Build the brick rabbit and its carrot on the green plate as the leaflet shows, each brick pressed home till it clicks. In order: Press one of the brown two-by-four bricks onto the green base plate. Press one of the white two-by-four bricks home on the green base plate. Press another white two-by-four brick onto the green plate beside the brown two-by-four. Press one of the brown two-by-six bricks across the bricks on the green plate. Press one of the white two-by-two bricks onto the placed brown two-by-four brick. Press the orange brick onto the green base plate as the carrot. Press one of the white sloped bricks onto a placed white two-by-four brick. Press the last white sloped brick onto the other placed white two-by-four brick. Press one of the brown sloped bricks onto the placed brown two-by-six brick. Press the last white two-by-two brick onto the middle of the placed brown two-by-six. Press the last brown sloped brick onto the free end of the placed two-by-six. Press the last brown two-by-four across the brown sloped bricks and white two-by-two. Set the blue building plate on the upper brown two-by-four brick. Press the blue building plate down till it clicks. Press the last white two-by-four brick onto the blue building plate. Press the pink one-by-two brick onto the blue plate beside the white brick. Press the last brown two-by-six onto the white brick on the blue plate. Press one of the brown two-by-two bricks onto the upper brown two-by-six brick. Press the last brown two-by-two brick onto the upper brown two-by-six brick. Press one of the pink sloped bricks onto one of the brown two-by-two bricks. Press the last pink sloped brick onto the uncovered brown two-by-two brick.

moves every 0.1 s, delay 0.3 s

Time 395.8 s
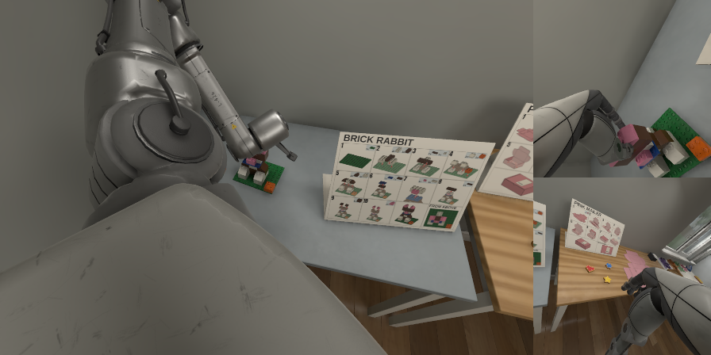C555 R663598228500600500583500556103t509490633i525612635m507613635r489613631e609601152 L496645383463592515461500408017t515474634i516428636m507452568r488453560e444537374 E555555

L499499499t499505500i500492500m500501504r500501503
Lt499506500m500501507r501503507
Lt499503500m499502508r501503507
Lt500499500m499500507r500501506
Lr500500504
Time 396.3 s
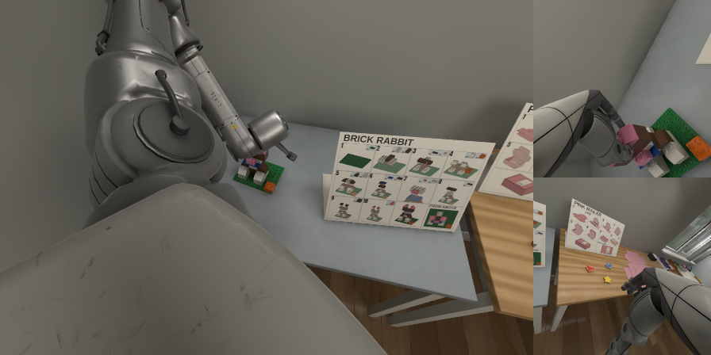C555 R663598228500600500583500556103t509490633i525612635m507613635r489613631e609601152 L496645383463592515461500408024t514478634i516423636m507453570r489454562e444537373 E555555

Lt500499500m500500502r500500503
Lm500500502
hold
L499498499
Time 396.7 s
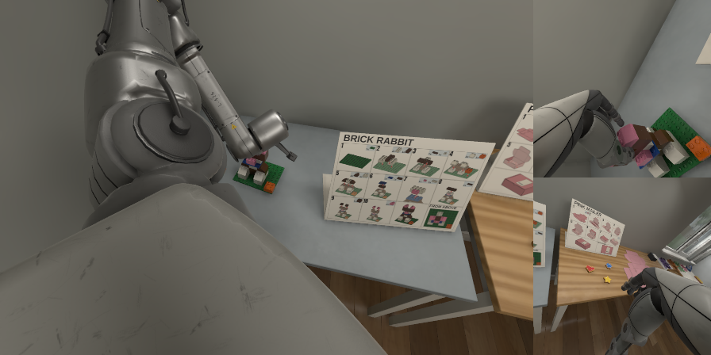C555 R663598228500600500583500556103t509490633i525612635m507613635r489613631e609601152 L496645383463592515461500408025t514478634i516420636m507453579r489456570e444537373 E555555

hold
L500496499
L500495499
L500492499
L499491499
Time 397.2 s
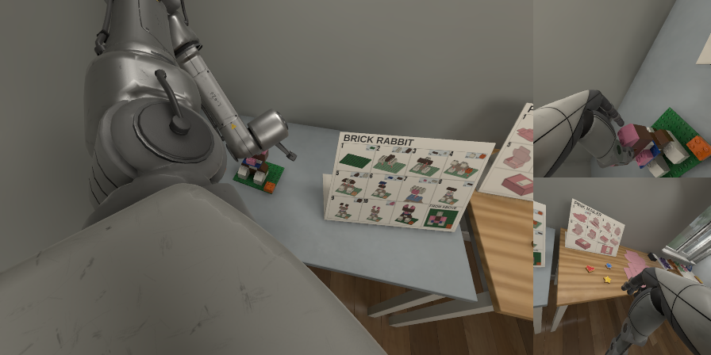C555 R663598228500600500583500556103t509490633i525612635m507613635r489613631e609601152 L496644383463592515461500408025t514478634i516420636m507453580r489456571e443536373 E555555

L499491499
L499493499
hold
hold
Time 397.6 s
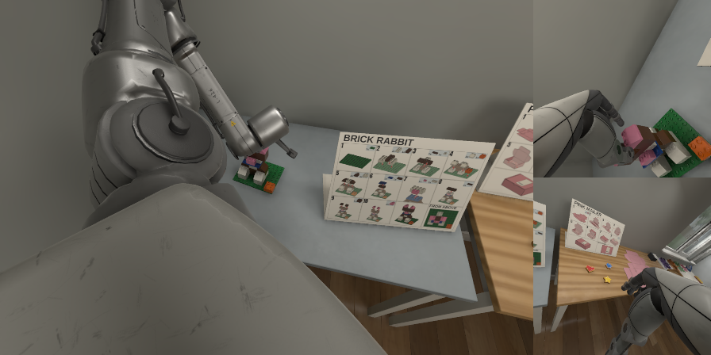C555 R663598228500600500583500556103t509490633i525612635m507613635r489613631e609601152 L495641383463592515461500408025t514478634i516420636m507453580r489456571e442534373 E555555

hold
L500495499
L500490499
L500479499
L499469499
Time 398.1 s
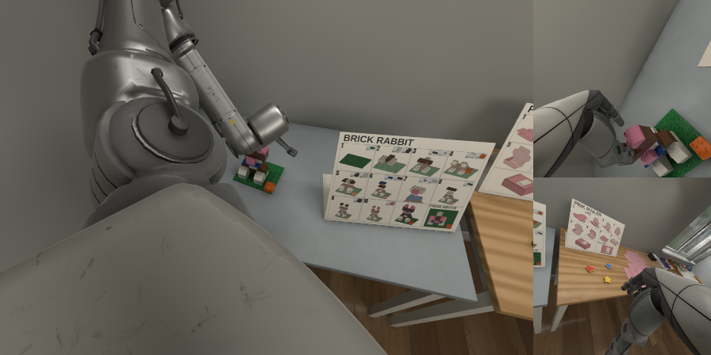C555 R663598228500600500583500556103t509490633i525612635m507613635r489613631e609601152 L495640383463592515461500408025t514478634i516420636m507453580r489456571e441534372 E555555

L499463499
L499463499
L500471499
L499481499
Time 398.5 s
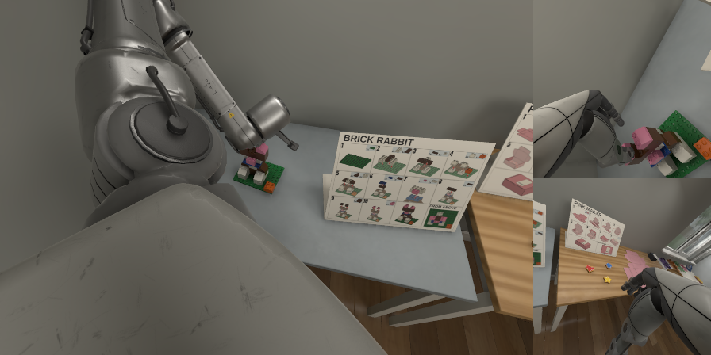C555 R663598228500600500583500556103t509490633i525612635m507613635r489613631e609601152 L496631383463592515461500408025t514478634i516420636m507453580r489456571e436528369 E555555

L500490500
hold
hold
hold
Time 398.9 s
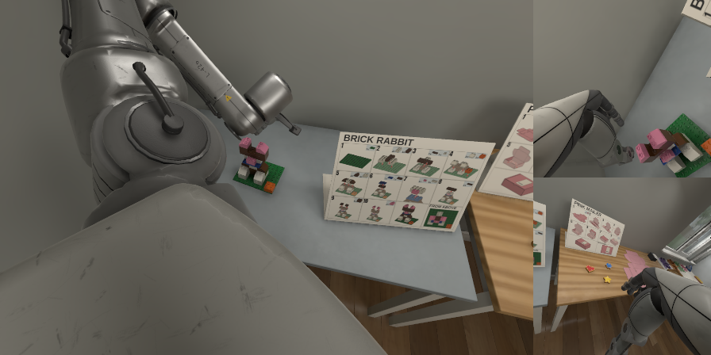C555 R663598228500600500583500556103t509490633i525612635m507613635r489613631e609601152 L496621383463592515461500408025t514478634i516420636m507453580r489456571e432523367 E555555

hold
hold
hold
hold
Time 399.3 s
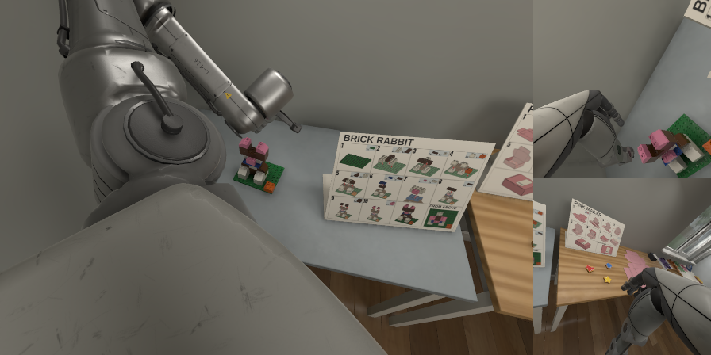C555 R663598228500600500583500556103t509490633i525612635m507613635r489613631e609601152 L496620383463592515461500408025t514478634i516420636m507453580r489456571e432523367 E555555

hold
hold
hold
hold
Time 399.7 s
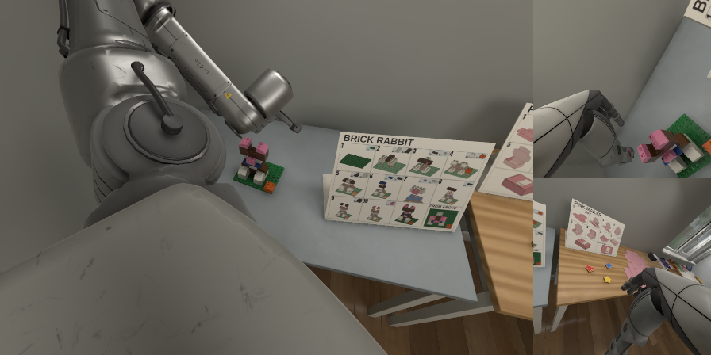C555 R663598228500600500583500556103t509490633i525612635m507613635r489613631e609601152 L496620383463592515461500408025t514478634i516420636m507453580r489456571e432523367 E555555

hold
hold
hold
hold
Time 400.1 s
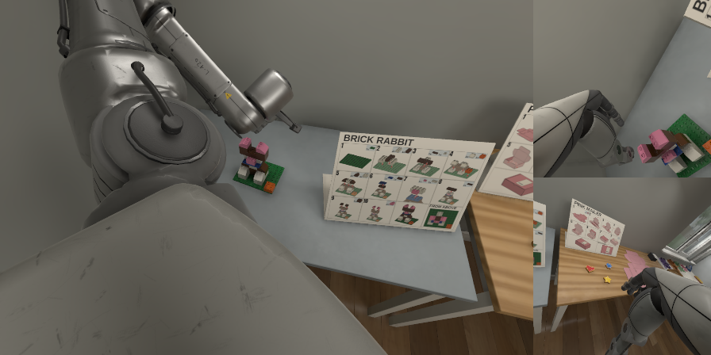C555 R663598228500600500583500556103t509490633i525612635m507613635r489613631e609601152 L496620383463592515461500408025t514478634i516420636m507453580r489456571e432523367 E555555

done
